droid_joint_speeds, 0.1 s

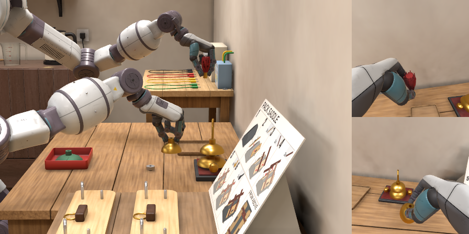R joints 36 43 -19 118 29 -68 62, 682 -248 144, 13 39 -91, 95 -33 0, 6, tips 21 40 153, 24 76 155, 9 56 79. L joints 71 31 -31 95 43 -76 46, 859 142 304, 4 -40 -91, -100 -9 -1, 0, tips 22 -44 152, 24 -74 154, 9 -56 78. Torso joints 466. Base. Camera 492 -1942 590, 12 97 -22, 99 -12 0

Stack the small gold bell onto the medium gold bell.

[0.45, -0.12, -0.04, 0.03, 0.00, -0.46, 0.14, 1.00, 0.000, 0.000, 0.000, 0.000, 0.000, 0.000, 0.000, 0.000, 0.000, 0.00, 0.00, 0.00, 0.02, 0.00, -0.01, 0.01, 1.00, 0.000, 0.000, 0.000, 0.000, 0.000, 0.000, 0.000, 0.000, 0.000, -0.001, 0.000, 0.000, 0.00]
